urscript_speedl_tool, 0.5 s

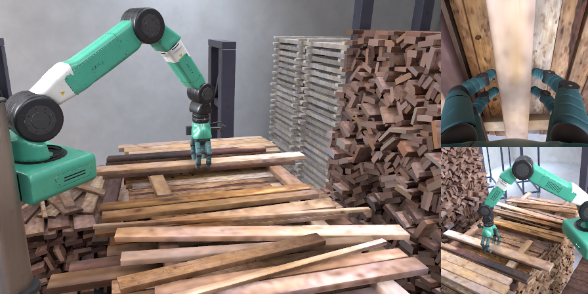R -64 473 1302, 0 100 2, 25 2 -97, 59, tips 18 -39 146, 18 37 146, -18 37 146, -18 -38 146. Camera 542, 0 31 95, 100 -2 0

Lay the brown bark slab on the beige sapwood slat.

speedl(in_tool([0.000, -0.001, -0.032, 0.00, 0.00, 0.00]), a=5)
rq_move(126)
set_thumb([0.000, 0.000, 0.000])
set_index([0.000, 0.006, 0.000])
set_middle([0.000, 0.004, 0.000])
set_ring([0.000, -0.002, 0.000])
